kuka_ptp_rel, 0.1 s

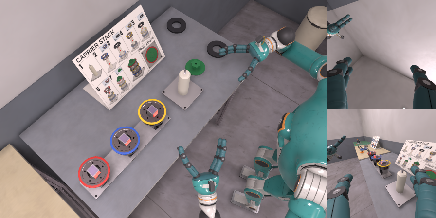R joints 55 51 5 143 67 -71 114, 451 -93 283, 62 74 -25, 76 -65 -2, 126, tips 0 -75 146, 12 74 147, -12 74 147. L joints 10 55 29 123 -13 35 -8, 426 295 330, 48 -72 50, 72 65 25, 126, tips 0 75 145, 12 -74 147, -12 -74 147. Torso joints 421. Base. Camera 415 595 1130, 20 -41 -89, -90 -44 0

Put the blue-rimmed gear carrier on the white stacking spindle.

R: PTP_REL {A1 -0.16, A2 -0.05, A3 -0.03, A4 -0.02, A5 -0.05, A6 0.06, A7 -0.09}
L: PTP_REL {A1 0.29, A2 1.05, A3 -1.31, A4 -0.36, A5 2.92, A6 -3.16, A7 7.89}
